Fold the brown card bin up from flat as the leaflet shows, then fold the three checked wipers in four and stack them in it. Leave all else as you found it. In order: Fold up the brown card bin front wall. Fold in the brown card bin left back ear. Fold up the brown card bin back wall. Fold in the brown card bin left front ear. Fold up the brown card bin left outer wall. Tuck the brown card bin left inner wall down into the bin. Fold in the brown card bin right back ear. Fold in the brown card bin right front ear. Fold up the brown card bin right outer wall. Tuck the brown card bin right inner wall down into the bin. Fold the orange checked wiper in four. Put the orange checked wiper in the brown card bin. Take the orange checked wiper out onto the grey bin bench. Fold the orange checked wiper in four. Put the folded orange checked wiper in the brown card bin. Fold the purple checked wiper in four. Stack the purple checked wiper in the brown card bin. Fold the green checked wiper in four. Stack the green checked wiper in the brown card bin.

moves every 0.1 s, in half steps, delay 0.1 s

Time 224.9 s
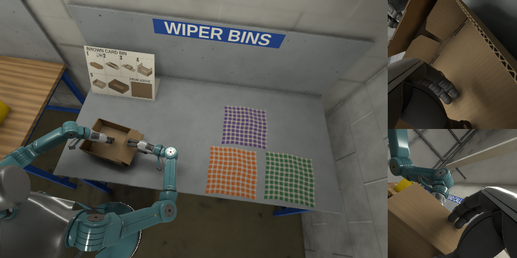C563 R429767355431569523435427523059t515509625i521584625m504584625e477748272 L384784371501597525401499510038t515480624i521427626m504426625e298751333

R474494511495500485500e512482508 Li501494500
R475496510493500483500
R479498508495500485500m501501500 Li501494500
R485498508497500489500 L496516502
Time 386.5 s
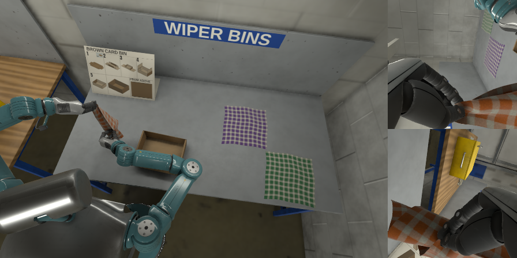C563 R411733360496550587400500495000t514542624i524546624m504550625e506725310 L402686370534568565406526521000t516458623i521444625m504449623e300687329

hold
hold
hold
hold
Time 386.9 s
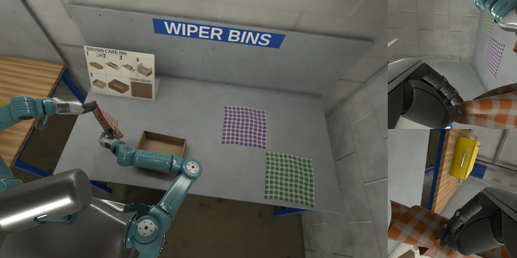C563 R411733360496550587400500495000t514543624i524546624m504550625e506725310 L402686370534568565406526521000t516458623i521444625m504449623e300687329

hold
hold
hold
hold
hold
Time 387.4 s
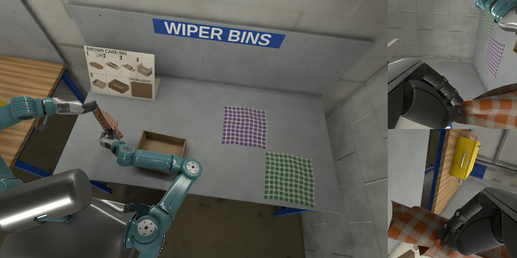C563 R411733360496550587400500495000t514543624i524546624m504550625e506725310 L402686370534568565406526521000t516458623i521444625m504449623e300687329

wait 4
R508498500499502501500 L501500499
R520494499 L503502497
R534490498497502503500 L506502497
R542486498496502504500 L507504495
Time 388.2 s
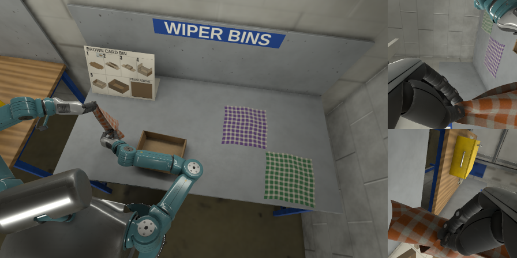C563 R414732360496550586400499496000t514543624i524546624m504550625e509724308 L402686370534568565406526521000t516458623i521444625m504449623e300687329

R545486498495502506500 L508504494
R544484499495502506500 L508506494
R542482498495500506500e540476474 L507506495
R541480496496500504500e540474474 L507504495
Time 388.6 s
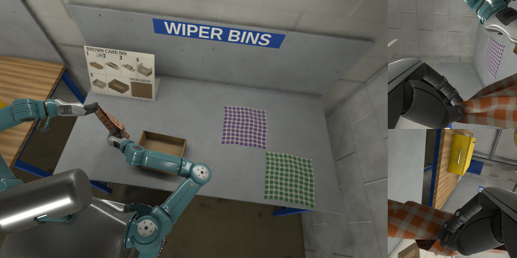C563 R423729360495554584400495497000t514543624i524546624m504550625e518720303 L404687369534568565406526521000t516458623i521444625m504449623e301687330

R539480495496502504500 L505504494
R539480495495502506500 L505504494
R538478494495502506500 L507504495
R538476494496502504500 L508504494
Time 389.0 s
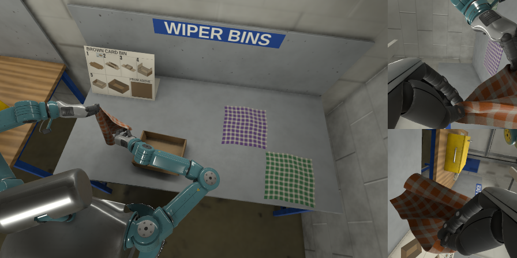C563 R432725359493556582400491499000t514543624i524546624m504550625e525716297 L405688368534568565406526521000t516458623i521444625m504449623e302687330

R536476492494502503500 L508504494
R536472492493502505500 L507504495
R536470492495502506500 L507504495
R535470491495502506500 L507504493
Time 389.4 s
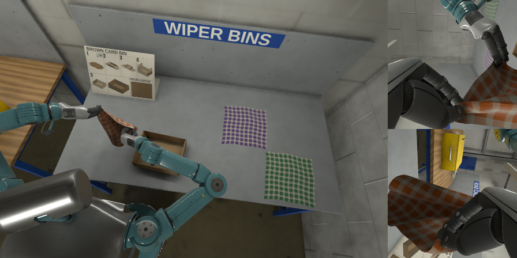C563 R440719357493559580401487500000t514543624i524546624m504550625e531711290 L407689367534568565406526521000t516458623i521444625m504449623e302687331

R532468491495502506500 L507504493
R532466494495502506500 L507504495
R529464494496502504500 L507504495
R527464494496502504500 L507506495
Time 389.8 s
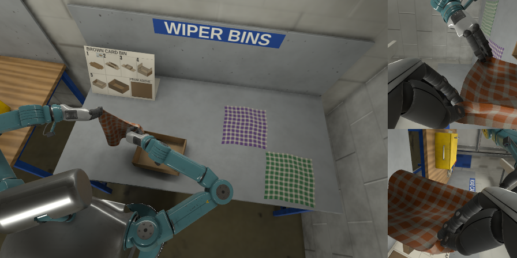C563 R447712355491562578401483502000t514543624i524546624m504550625e535706285 L408690366534568565406526521000t516458623i521444625m504449623e303687332

R525464496493502505500 L505506494500500497500
R522462496493502505500 L505504494
R521460495495502506500 L505504494500498497500
R521460495493502507500 L507504495498498496500
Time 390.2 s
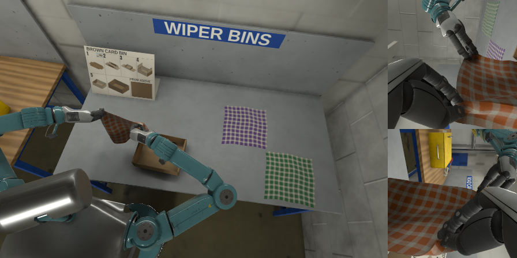C563 R452704354490565575402480504000t514543624i524546624m504550625e537703282 L410691364535568565406527521000t516458623i521444625m504449623e303687332

R520458496493502507500 L507504495
R515458498495502506500 L506504497500500497500i499515494
R513464498496502504500 L504504496500500497500
R507474498497502503500e501486499 L503504497
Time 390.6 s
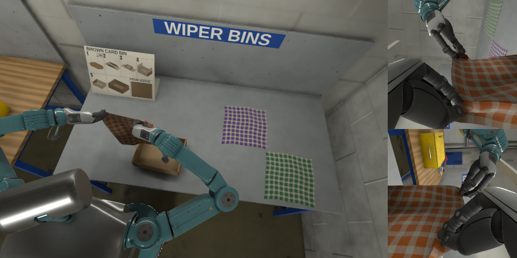C563 R456695353488568573403475507000t514543624i524546624m504551625e537700281 L411692363536567565407530521000t516458623i521444626m504449623e304688332

R506486500e501488496
R503496500
hold
hold
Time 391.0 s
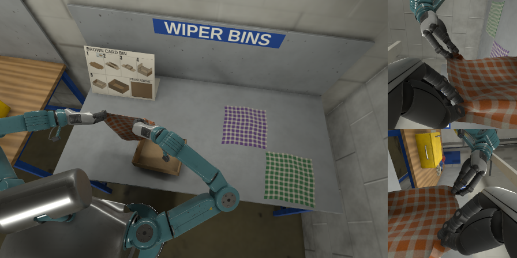C563 R457692352488568572404475507000t514543624i524546624m504552625e537698281 L412692363536567564407531521000t516458623i521443626m504449623e304688332

hold
hold
hold
hold
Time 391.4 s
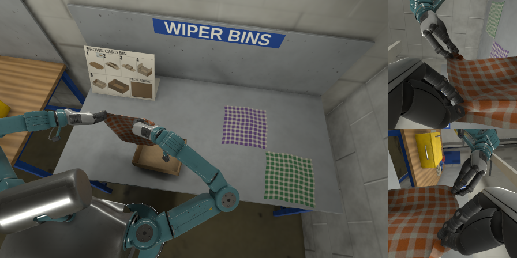C563 R457693352488568572404475508000t514543624i524546624m504552625e537698281 L412692363536567564407531521000t516458623i521443626m504449623e304688332

hold
hold
hold
hold
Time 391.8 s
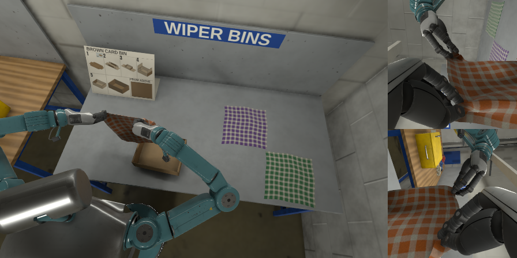C563 R457693352488568572404475508000t514543624i524546624m504552625e537698281 L412692363536567564407531521000t516458623i521443626m504449623e304688332

hold
hold
hold
hold
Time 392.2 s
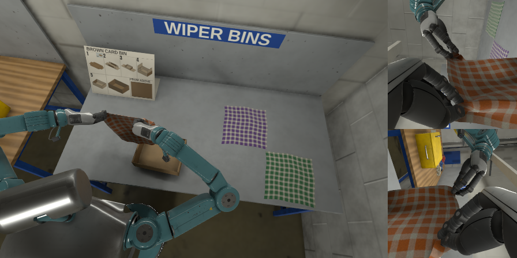C563 R457693352488568572404475508000t514543624i524546624m504552625e537698281 L412692363536567564407531521000t516458623i521443626m504449623e304688332

hold
hold
hold
hold
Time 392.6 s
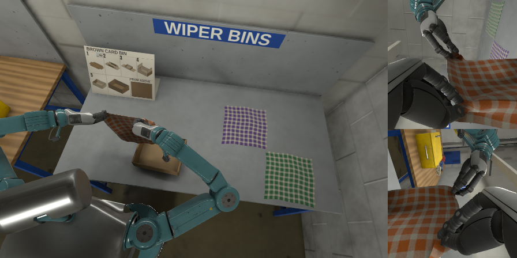C563 R457693352488568572404475508000t514543624i524546624m504552625e537698281 L412692363536567564407531521000t516458623i521443626m504449623e304688332

hold
hold
hold
hold
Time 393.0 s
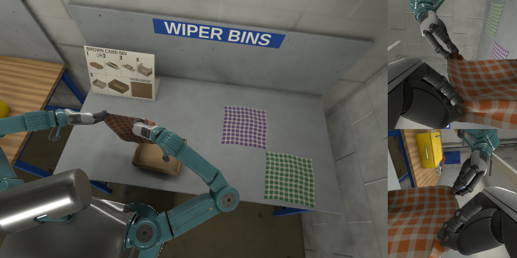C563 R457693352488568572404475508000t514543624i524546624m504552625e537698281 L412692363536567564407531521000t516458623i521443626m504449623e304688332

hold
hold
hold
hold
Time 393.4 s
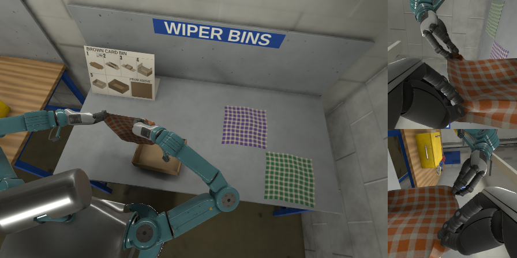C563 R457693352488568572404475508000t514543624i524546624m504552625e537698281 L412692363536567564407531521000t516458623i521443626m504449623e304688332

hold
hold
hold
hold
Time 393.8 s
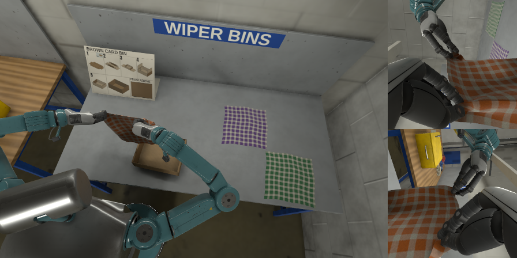C563 R457693352488568572404475508000t514543624i524546624m504552625e537698281 L412692363536567564407531521000t516458623i521443626m504449623e304688332

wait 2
R493500502
R486500504
R489500503
hold
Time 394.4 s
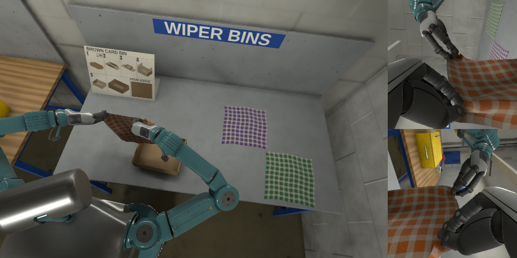C563 R455692353488568572404475508000t514543624i524546624m504551625e536698283 L412693363536567565407531520000t516458623i521444626m504449623e304688332

hold
R499500499499500501500
B500504500
B500514500
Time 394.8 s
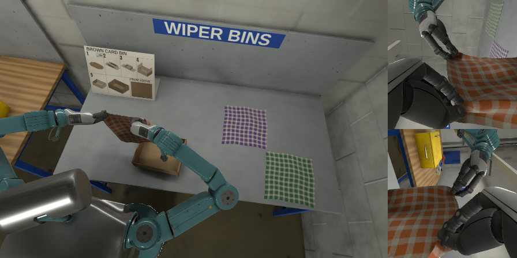C563 R455692353487568572404474508000t514543624i524546624m504551625e535698283 L412693363536567565407530520000t516458623i521444626m504449623e303688332

B500528500
R493500502 B500541500
B500551499
B500556499
